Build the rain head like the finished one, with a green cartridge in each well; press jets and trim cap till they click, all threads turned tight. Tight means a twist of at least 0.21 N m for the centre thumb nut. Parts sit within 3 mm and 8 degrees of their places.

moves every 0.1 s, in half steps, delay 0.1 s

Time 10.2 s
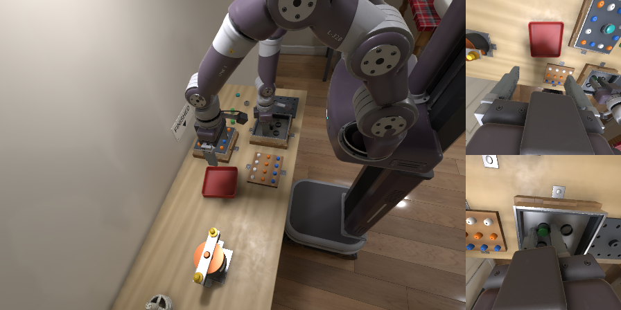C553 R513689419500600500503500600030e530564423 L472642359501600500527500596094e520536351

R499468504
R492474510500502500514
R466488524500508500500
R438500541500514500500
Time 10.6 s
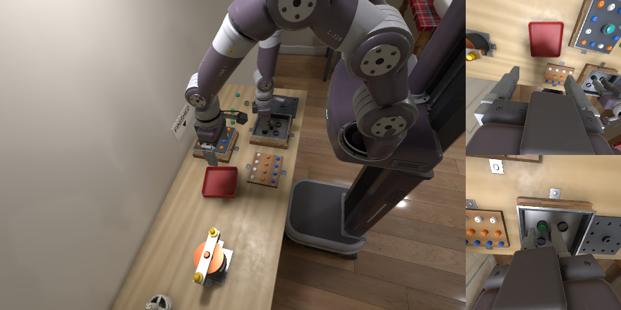C553 R509684421499600500506500600044e530560425 L472642359501600500527500596094e520536351

R418506557500516500500
R409510562502516500500
R410512564502516500500
R413514562500518502500
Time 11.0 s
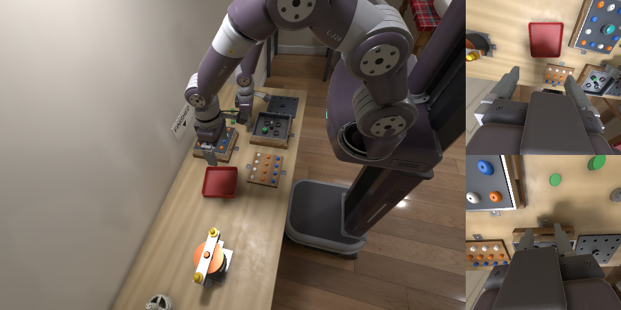C553 R490687434501600500518500598044e524568435 L472642359501600500527500596094e520536351

R420518554500518502500
R435522546502516502500
R462524527502510502500
R486522511
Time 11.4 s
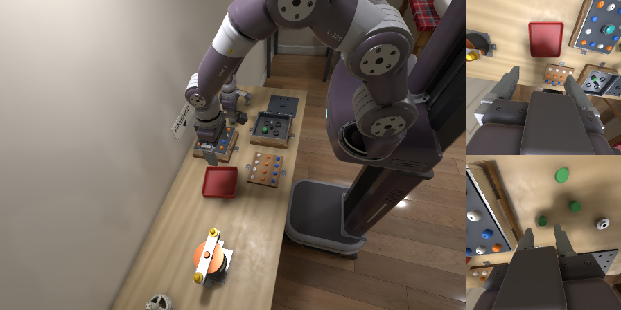C553 R477691443501600500528500596044e520579441 L472642359501600500527500596094e520536351

R496512503
hold
hold
hold
